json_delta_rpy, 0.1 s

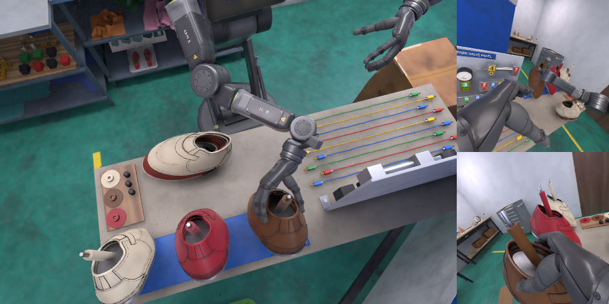R 727 -154 266, 89 -9 -45, -8 -100 4, 83, tips 19 -2 124, 22 94 125, 5 98 125, -12 103 122, -28 107 101. L 391 218 378, -19 -83 -53, -96 26 -7, 96, tips 16 12 123, 21 -102 125, 3 -106 126, -13 -107 122, -27 -102 104. Base. Camera 808 -312 993, -37 10 -92, 33 94 -2

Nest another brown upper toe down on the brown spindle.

{"right": {"grip": 0.74, "middle": {"middle_x": 0.0, "middle_y": 1.1, "middle_z": -0.1}, "ring": {"ring_x": 0.0, "ring_y": 1.4, "ring_z": 0.2}, "little": {"little_x": 0.0, "little_y": 1.0, "little_z": -0.6}}}
